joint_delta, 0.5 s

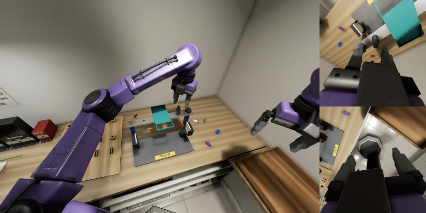R joints 157 63 47 115 80 120 -158, 406 -288 357, 0 0 -100, -34 -94 0, 94. L joints 97 10 106 67 -38 -139 -88, 552 15 322, 1 0 -100, 32 95 0, 46. Torso joints 822. Base. Camera 130 19 683, 71 17 -69, 23 -97 0

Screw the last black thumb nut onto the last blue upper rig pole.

R499500500500500499501500 L539735433777570566746500 B500500500
